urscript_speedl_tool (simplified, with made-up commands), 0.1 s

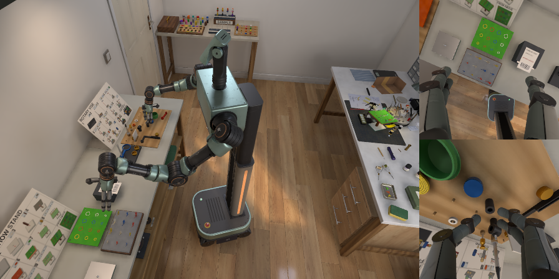R -467 1314 1348, -24 95 -20, 55 -4 -83, 28, tips 0 -23 145, 12 23 147, -12 22 146. L -483 1060 589, -29 96 -7, -24 0 97, 126, tips 0 75 145, 12 -74 147, -12 -74 147. Base. Camera 1384, 0 75 66, 100 0 0

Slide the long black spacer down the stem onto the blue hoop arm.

right: speedl(in_tool([0.016, 0.005, 0.075, 0.03, -0.06, -0.01]), a=5)
right: rq_move(198)
right: set_thumb([0.000, -0.016, 0.011])
right: set_index([0.000, -0.015, 0.007])
right: set_middle([0.000, 0.000, 0.000])
left: speedl(in_tool([0.000, 0.000, 0.000, 0.00, 0.00, 0.00]), a=5)
left: rq_move(0)
left: set_thumb([0.000, 0.000, 0.000])
left: set_index([0.000, 0.000, 0.000])
left: set_middle([0.000, 0.000, 0.000])
set_base([0.000, 0.000, 0.00])
